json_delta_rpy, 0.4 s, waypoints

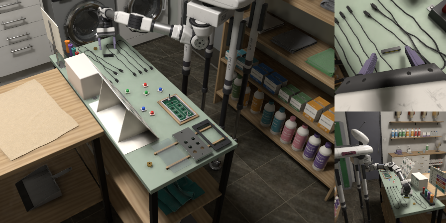R 429 -552 54, 44 47 -77, 73 -69 -1, 78. Base. Camera 1744 911 1287, -59 -44 -68, -61 79 2

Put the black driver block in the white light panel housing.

{"arm": {"position": {"x": 11.6, "y": 12.1, "z": -33.9}, "rotation": {"roll": 0.0, "pitch": 0.0, "yaw": 0.5}}, "base": {"forward": 0.1, "left": 0.1, "turn_left": 0.0}}
